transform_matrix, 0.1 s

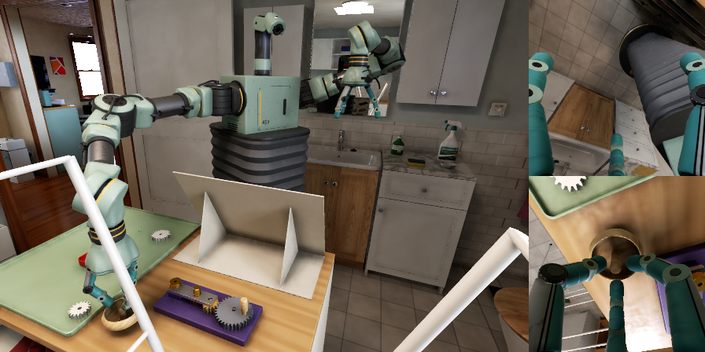R 387 -661 73, -1 -1 -100, 34 94 -1, 28, tips 0 -22 146, 19 11 147, -19 11 147. L 359 134 405, 0 0 -100, 0 -100 0, 142, tips 0 82 147, 71 -41 147, -71 -41 147. Base. Camera 942 -725 526, -73 59 -34, 62 78 2
right matrix: -0.942 0.337 -0.005 0.387 0.337 0.942 -0.006 -0.661 0.003 -0.007 -1.000 0.073; gripper: 0.028; thumb: 0.000 -0.022 0.146; index: 0.019 0.011 0.147; middle: -0.019 0.011 0.147
left matrix: 1.000 0.000 -0.002 0.359 0.000 -1.000 0.002 0.134 -0.002 -0.002 -1.000 0.405; gripper: 0.142; thumb: 0.000 0.082 0.147; index: 0.071 -0.041 0.147; middle: -0.071 -0.041 0.147
base: 0.000 0.000 0.000

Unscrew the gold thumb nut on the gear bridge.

right matrix: -0.830 0.558 -0.006 0.388 0.558 0.830 -0.004 -0.627 0.003 -0.007 -1.000 0.095; gripper: 0.037; thumb: 0.000 -0.027 0.146; index: 0.024 0.014 0.147; middle: -0.023 0.013 0.147
left matrix: 1.000 0.000 0.000 0.359 0.000 -1.000 0.000 0.134 0.000 0.000 -1.000 0.405
base: 0.000 0.000 0.001
